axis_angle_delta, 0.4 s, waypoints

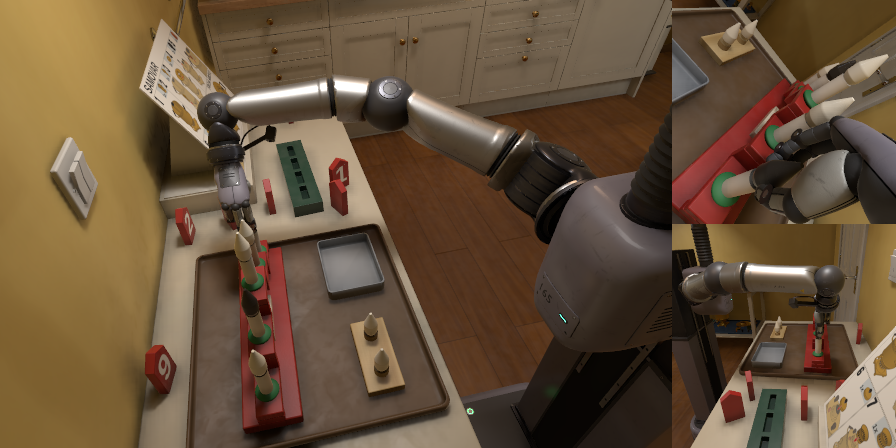R 549 -304 139, 0 0 -100, 2 100 0, 15, tips 13 24 104, 20 53 106, 5 50 105, -8 36 47. Base. Camera 471 297 666, -10 -72 -68, -98 20 -6

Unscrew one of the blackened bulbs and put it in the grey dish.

position: 0.0 -0.2 -0.1; rotation: -0.01 0.01 -1.00 14.7; gripper: 2.1; thumb: 0.0 -0.4 0.0; index: 0.1 0.4 0.0; middle: 0.0 0.4 0.0; ring: 0.0 -0.1 0.0
base: 0.0 0.0 0.0
